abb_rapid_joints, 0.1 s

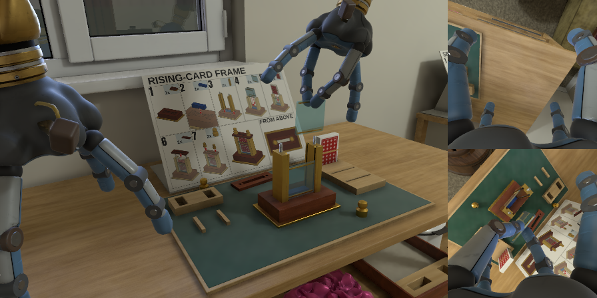R joints 74 61 -97 96 84 -74 26, 632 -336 979, 4 45 -89, 100 -10 0, 0, tips 0 -8 178, 121 0 174, 0 10 179, -120 0 174. L joints 62 36 -98 111 40 -97 13, 546 143 906, 1 -10 -100, -83 56 -7, 195, tips 0 110 179, 110 0 179, 0 -110 179, -110 0 179. Torso joints 521. Base. Camera 154 155 1127, 81 -47 -35, -52 -85 -5
T_ROB_R: MoveAbsJ [73.8,60.5,-96.7,96.0,83.7,-74.2,26.4], vmax, fine, tool0;
T_ROB_R: g_MoveTo 0.0;
T_ROB_R: Set_thumb [0.0,-8.3,178.3];
T_ROB_R: Set_index [120.8,0.1,174.4];
T_ROB_R: Set_middle [-0.2,10.0,178.8];
T_ROB_R: Set_ring [-120.4,-0.1,174.3];
T_ROB_L: MoveAbsJ [62.3,36.0,-97.8,110.7,39.8,-97.4,12.7], vmax, fine, tool0;
T_ROB_L: g_MoveTo 195.4;
T_ROB_L: Set_thumb [0.0,109.8,178.8];
T_ROB_L: Set_index [109.8,0.0,178.8];
T_ROB_L: Set_middle [0.0,-109.8,178.8];
T_ROB_L: Set_ring [-109.8,0.0,178.8];
Set_torso [521.4];
Set_base [0.0,0.0,0.0];

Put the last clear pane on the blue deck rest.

T_ROB_R: MoveAbsJ [72.9,59.3,-96.8,99.5,82.4,-74.2,30.3], vmax, fine, tool0;
T_ROB_R: Set_thumb [0.0,-4.3,176.2];
T_ROB_R: Set_index [120.5,0.1,174.5];
T_ROB_R: Set_middle [-0.1,1.8,174.2];
T_ROB_R: Set_ring [-121.1,-0.1,174.1];
